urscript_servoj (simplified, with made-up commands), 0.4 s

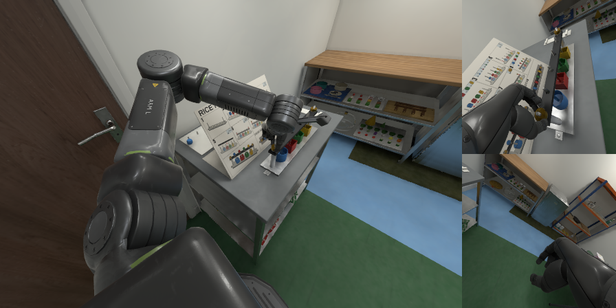R joints 140 71 -104 103 -89 82 -148, 474 -371 323, 0 0 -100, 100 0 0, 12, tips 14 28 125, 15 66 126, 6 43 74, -10 41 66, -22 39 60. L joints 127 54 -125 120 65 -84 109, 477 303 126, 0 0 -100, -72 -69 0, 20, tips 16 -29 124, 23 -64 125, 5 -65 125, -10 -41 58, -21 -41 52. Torso joints 229. Base. Head 50 41. Camera 96 64 519, 42 58 -70, 76 -64 -8
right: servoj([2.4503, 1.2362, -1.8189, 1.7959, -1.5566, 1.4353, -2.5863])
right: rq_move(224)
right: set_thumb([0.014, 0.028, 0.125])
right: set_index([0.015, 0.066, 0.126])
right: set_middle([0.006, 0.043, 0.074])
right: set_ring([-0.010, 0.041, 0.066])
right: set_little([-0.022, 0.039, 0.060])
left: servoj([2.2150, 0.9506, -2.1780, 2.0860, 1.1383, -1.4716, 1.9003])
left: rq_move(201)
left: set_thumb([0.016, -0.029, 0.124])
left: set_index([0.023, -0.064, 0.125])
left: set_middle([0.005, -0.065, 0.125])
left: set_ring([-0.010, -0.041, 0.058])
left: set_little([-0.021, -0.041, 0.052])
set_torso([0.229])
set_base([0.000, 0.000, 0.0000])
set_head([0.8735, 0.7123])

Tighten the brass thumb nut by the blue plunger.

right: servoj([2.4497, 1.2361, -1.8192, 1.7959, -1.5574, 1.4350, -2.5862])
right: set_thumb([0.015, 0.028, 0.125])
right: set_little([-0.021, 0.039, 0.059])
left: servoj([2.2309, 1.2261, -2.1632, 2.1057, 1.1618, -1.0141, 0.9897])
left: rq_move(238)
left: set_thumb([0.015, -0.037, 0.122])
left: set_index([0.024, -0.062, 0.125])
left: set_middle([0.006, -0.064, 0.123])
left: set_ring([-0.010, -0.043, 0.056])
left: set_little([-0.021, -0.042, 0.051])
set_head([0.8716, 0.7124])
